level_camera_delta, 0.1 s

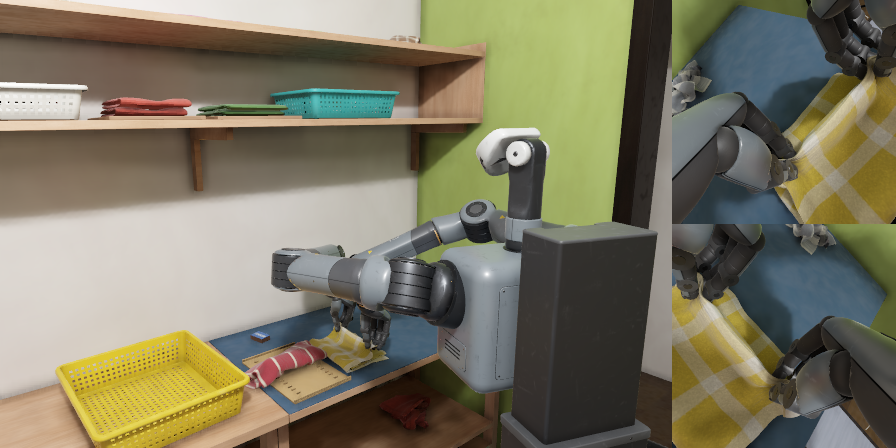R 87 609 1273, -12 99 -8, 59 14 80, 0, tips 18 41 123, 24 58 124, 6 53 126, -13 48 121. L 4 609 1388, -13 99 -8, -93 -15 -35, 0, tips 16 -40 124, 24 -53 126, 6 -52 126, -13 -48 121. Base. Camera 663, 0 20 98, 100 2 0

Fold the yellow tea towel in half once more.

R508508504501500498500t500516493i499492498m500491496r500500500 L507509504501500498500t503480492i499514494m500511495r500500500 B500500500
